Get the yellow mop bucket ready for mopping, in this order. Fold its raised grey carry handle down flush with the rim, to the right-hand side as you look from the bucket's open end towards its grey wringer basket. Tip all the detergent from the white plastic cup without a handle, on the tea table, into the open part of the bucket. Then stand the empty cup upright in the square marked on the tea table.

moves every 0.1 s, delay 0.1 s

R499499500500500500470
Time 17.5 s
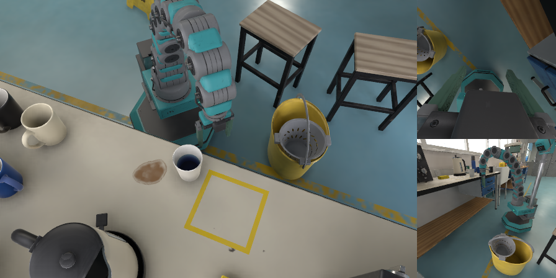C561 R507710368500600500408500461080e485638424

R502501503
R508505507500501500500
R517510514500502500500
R528515522500503500500
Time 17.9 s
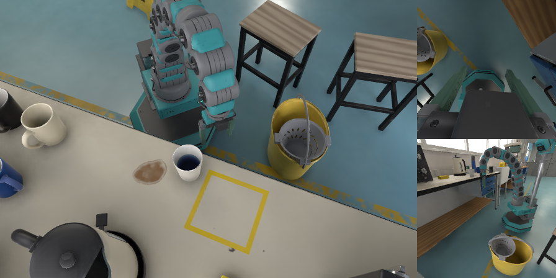C561 R511712371499600500407499463068e487638426

R534519527500505499500
R537521529500505499500
R537521530500505499500
R537522530500505499500
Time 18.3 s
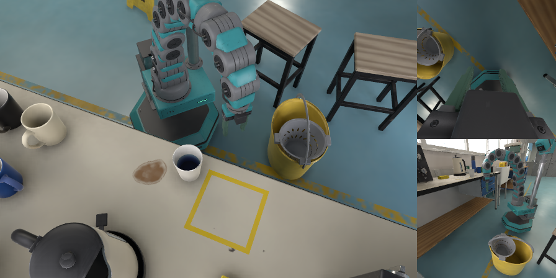C561 R528722384499600500405499470050e498640435

R538521529500504499500
R538521529500504500500
R537522530501505500500
R538521530501505499500
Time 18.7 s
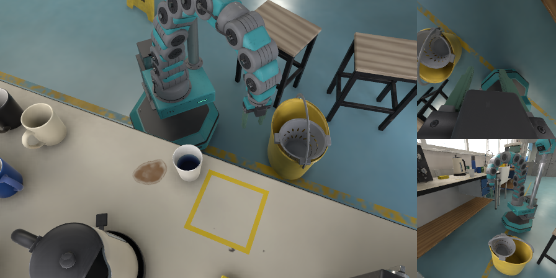C561 R545732397499600500403499477050e510645443

R538521529500504499500
R538521529500504499500
R538521530500505499500
R537521530500505499500
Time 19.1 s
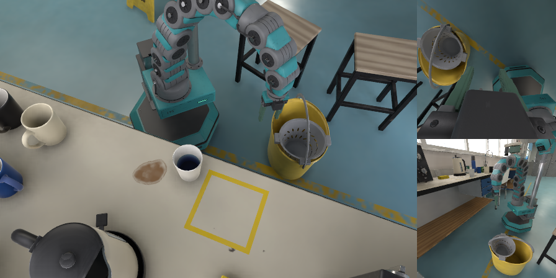C561 R562743410499600500401499484050e523652451

R537521530500504499500
R538521529500505498500
R539521529500505498500
R538520529500504499500
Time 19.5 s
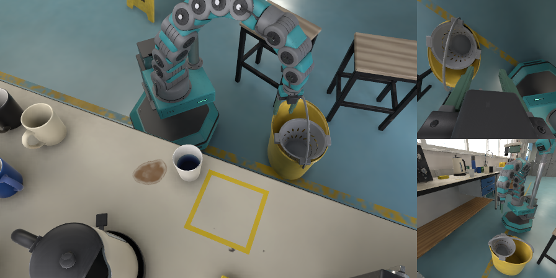C561 R580753423499600500400499491050e535660458

R538521529500504499500
R538522529501505499500
R538521529501505499500
R538520529500505499500
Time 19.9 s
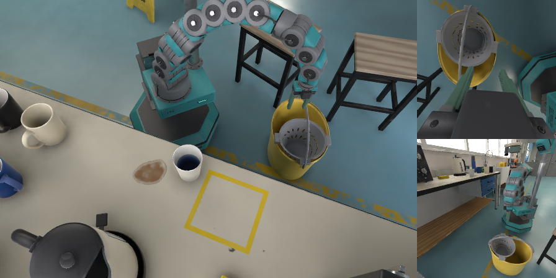C561 R597763437499600500400499499050e547669462

R537521528500504499500
R535520527500504498500
R529516522501503498500
R520509514501502499500
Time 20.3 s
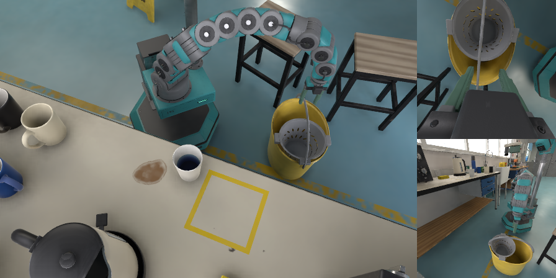C561 R612772449499600500400499504050e557680463

R511504506500502499500
hold
R500498500500500499500
hold
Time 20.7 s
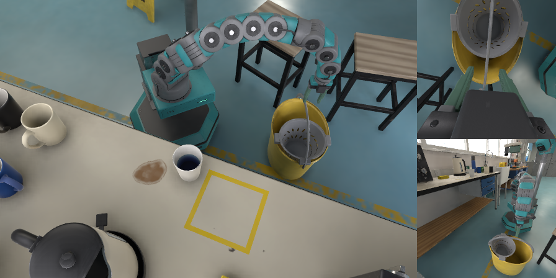C561 R615774450500600500400500506050e559682463

hold
hold
R499498499
R498498499
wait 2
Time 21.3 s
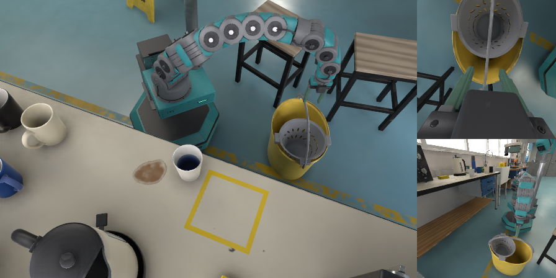C561 R614773450500600500400500506050e558682463

R500499500500500500478
R499505500
R499513499
R499523499
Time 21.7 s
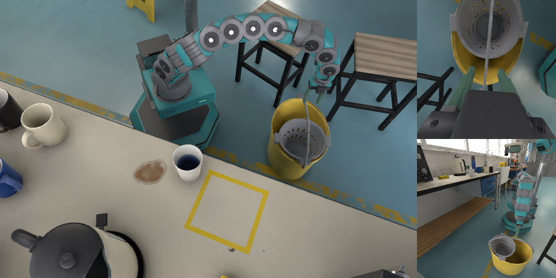C561 R615778450500600500400500506032e559683462

R499530498
R498531498
R499528498500499499490
R499521499
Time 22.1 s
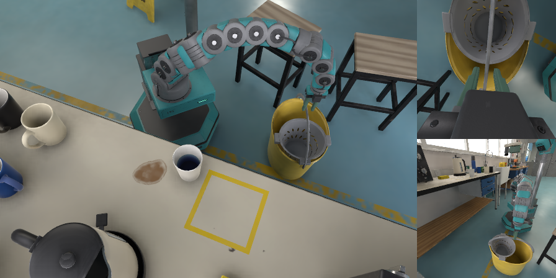C561 R614790449500600500400500505019e562691462

R498513500
hold
hold
R500499500
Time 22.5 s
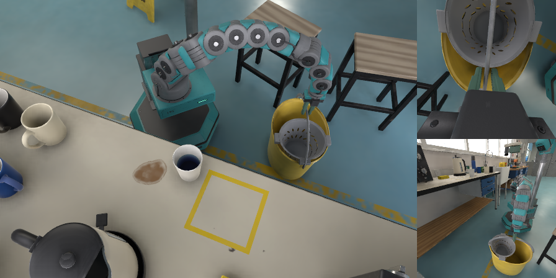C561 R614794449500600500400500505018e562693462

hold
hold
hold
R493499500
R485500501500500498500
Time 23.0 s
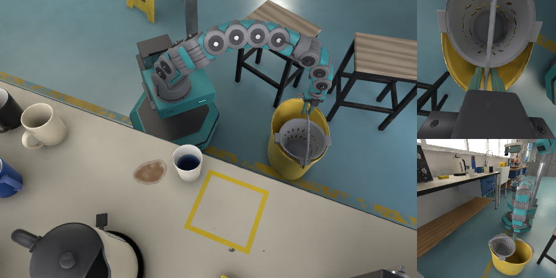C561 R614794449500600500400500505018e562692463

R478501502500500497500
R472504502499500497500
R469508502499500497500
R468512502499500497500
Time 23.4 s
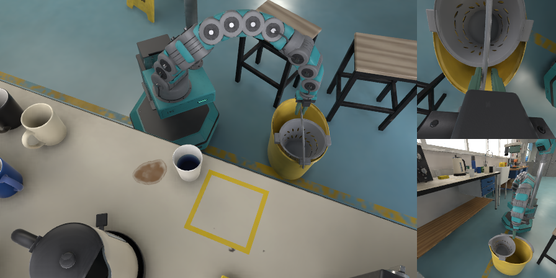C561 R602797449506600500400506505018e555688471

R469515502500500496500
R470519502500500497500
R473522502499500497500
R478523502499500496500
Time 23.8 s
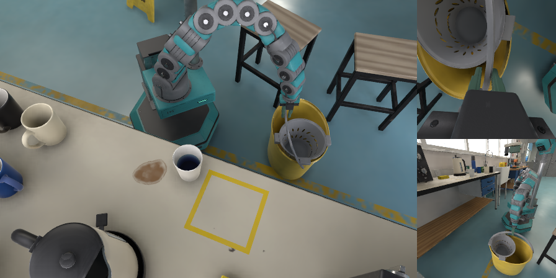C561 R590804450511599500401511505018e551687472

R482523501499500497500
R485522500499500498500
R489519500499500498500
R492515501499500498533
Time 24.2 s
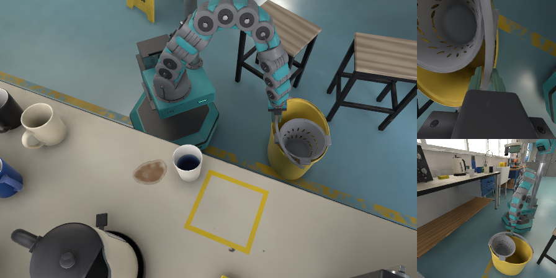C561 R582815450516599499401516505018e550690465

R496509501
R498504500
hold
hold
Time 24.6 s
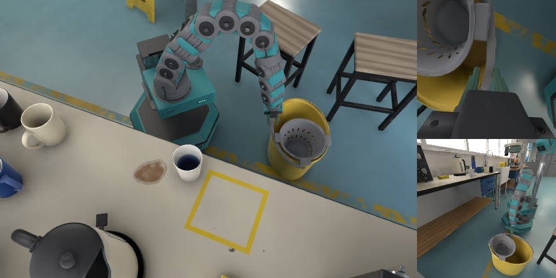C561 R581818450517599499402517505034e551692463

hold
hold
hold
hold
R497490499
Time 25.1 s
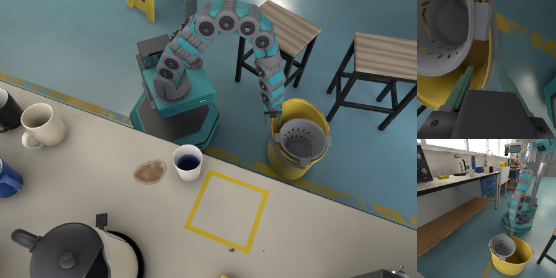C561 R581818451517599499402517505051e551692463

R496482499
R497487499
Re499498495
Re499499490
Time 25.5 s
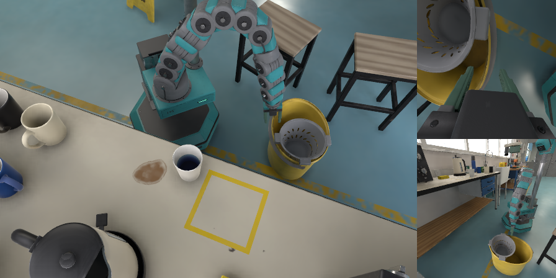C561 R580813450517599499402517505051e548688464

Re499499491
Re499499492
hold
Re499500493
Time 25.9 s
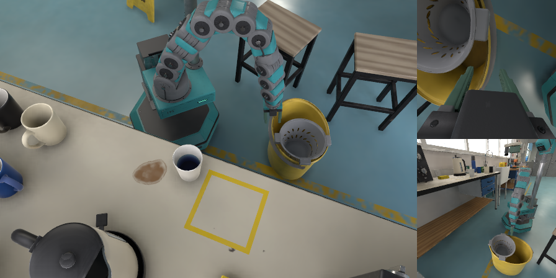C561 R580813450517599499402517505051e547687460

hold
Re499500493
hold
R496490497499501500529e494493497
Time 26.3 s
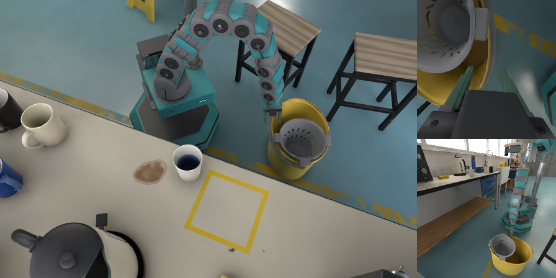C561 R580813450517599499402517505051e546687457

R489472489497502501500
R483459481495502502500
R479457475493503503500
R477458471492503503500
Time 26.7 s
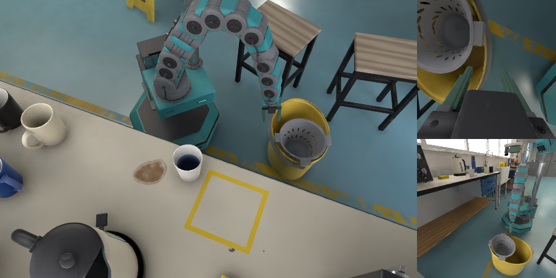C561 R574801444515599493401516507063e537675460

R476458469492503504500
R477459469492504504500
R476459469491504504500
R476458469491503504500
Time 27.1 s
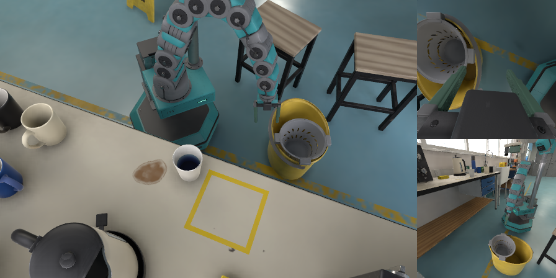C561 R564783430510598481401512510080e525664465

R476457470492503504500
R476458469492504504500
R476458469491504504500e483484510
R477458470491504504500
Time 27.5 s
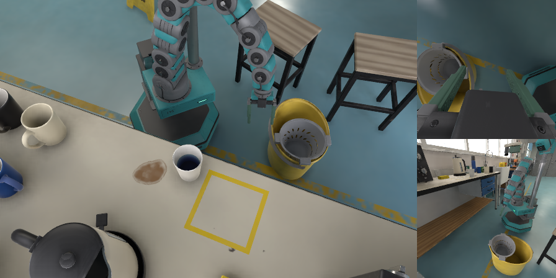C561 R553764417504595468401509514080e515655469

R477458470492504504500
R477457469491503504500e485487505
R476458470491503504500
R476458470492504504500
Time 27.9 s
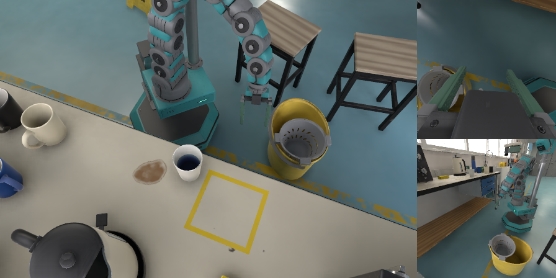C561 R543746403497590456402505518080e508649470

R476458470492504504500e489489500
R477458470491503503500e489489500
R477457470491503503500
R476457470491504504500
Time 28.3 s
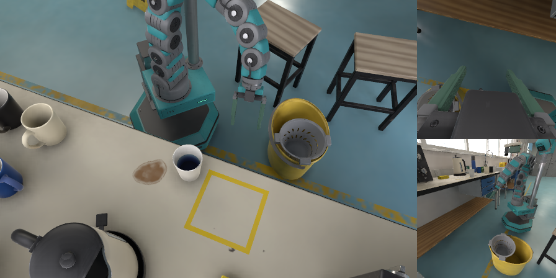C561 R533727390490584446403504523080e502644470

R476457470491504504500
R477458470492503504500
R476458470492503504500
R476458470491503503500
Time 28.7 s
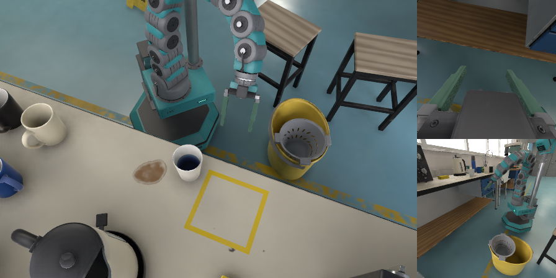C561 R521706375482575436404501529080e500640468

R476458471491503503500
R476458471491504504500
R477457470491503504500
R477457470491503503500e495494487
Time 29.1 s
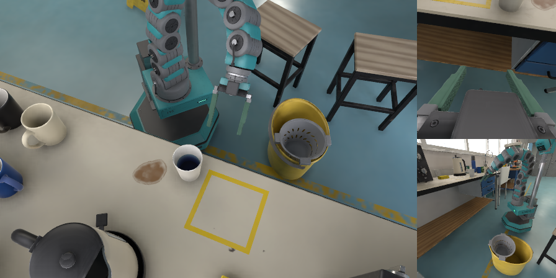C561 R511689363475566429406500533080e498637465

R476457470491503503500
R477457471491503504500
R477460473492503504500
R481466477493503503500
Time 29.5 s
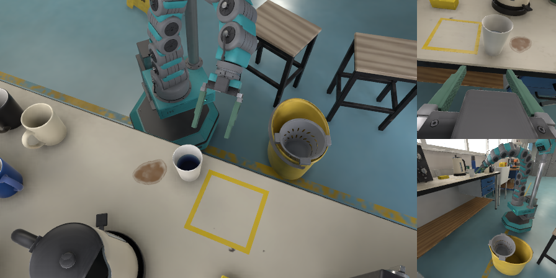C561 R501671350469556423407500538080e496634458

R487476483495502502500
R493487490497501501500
R496493496498500501500
hold
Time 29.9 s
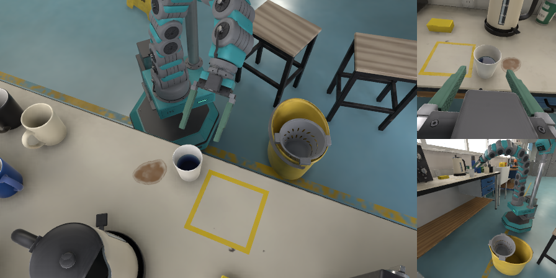C561 R496662344465551421409500541080e496634454

hold
hold
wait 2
R499500501
hold
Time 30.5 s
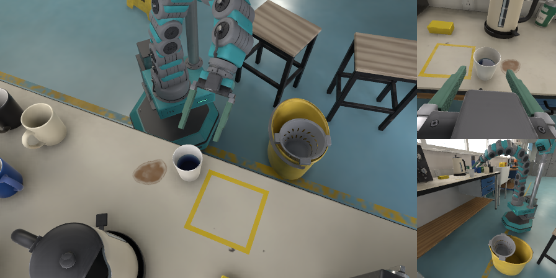C561 R496661344465550421408500540080e496634455

hold
R497505496
R494512489
R490520481
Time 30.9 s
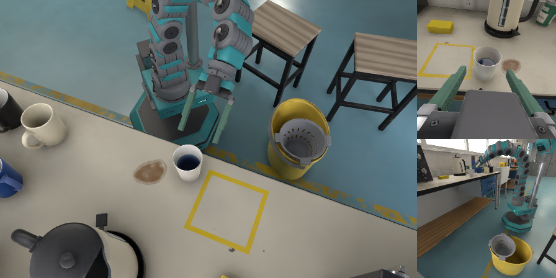C561 R495664341465550421408500540080e496635453

R487524476
R487523475
R488520476
R490515479
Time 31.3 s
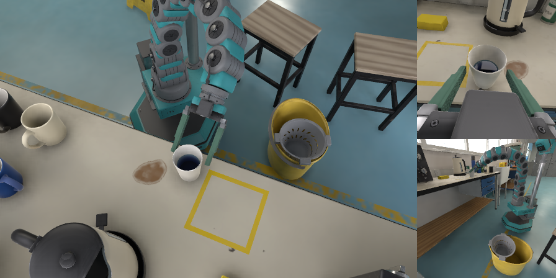C561 R490674330465550421408499540080e495638444

R490511483500500499491
R493506488
R496503492499500500500
hold
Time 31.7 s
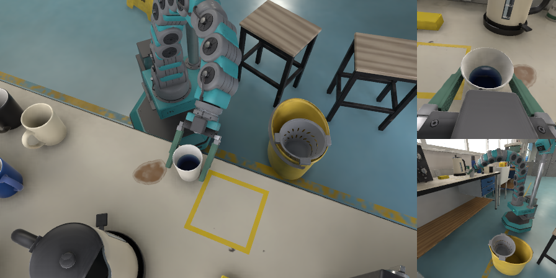C561 R487678324465550421409500541079e495640438

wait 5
R499499500500500500497
hold
hold
hold
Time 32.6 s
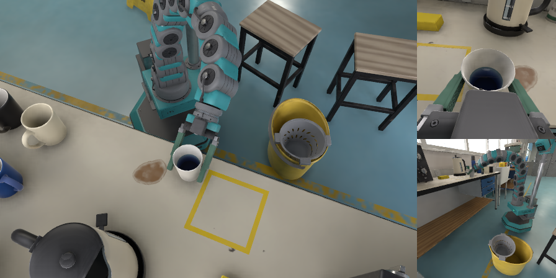C561 R487678324465550421409500541071e495640438

hold
R499499501500500500497
hold
R499499500500500500497
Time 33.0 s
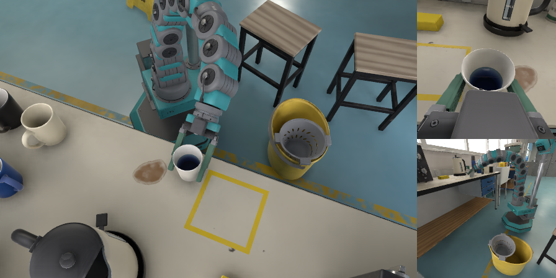C561 R487678324465550421409500541066e495640438

hold
hold
R499496501500500500497
R499490501
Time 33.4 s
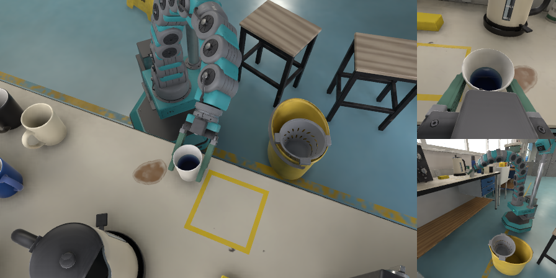C561 R487678324465550421409500541064e495640438

R506485503499497500500
R517483507498493500500
R530486511498490501500
R543493515497486501500
